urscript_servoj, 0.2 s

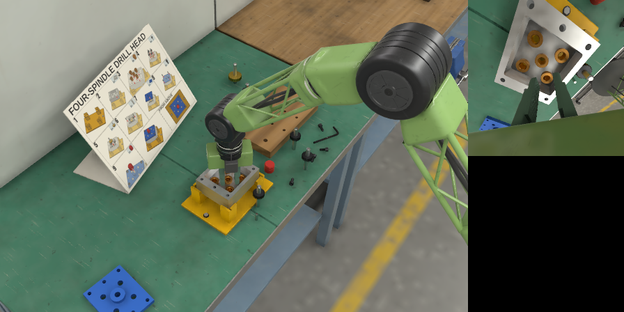R joints 4 39 98 0 43 48, 878 -51 95, 0 0 -100, -79 -62 0, 27. Torso joints 572. Base. Camera 426 695 1202, 33 -57 -75, -86 -51 0
servoj([0.0628, 0.6800, 1.7062, 0.0044, 0.7523, 0.8421])
rq_move(190)
set_torso([0.572])
set_base([0.000, 0.000, 0.0000])

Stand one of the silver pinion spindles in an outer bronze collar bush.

servoj([0.0691, 0.6526, 1.7238, 0.0046, 0.7623, 0.7746])
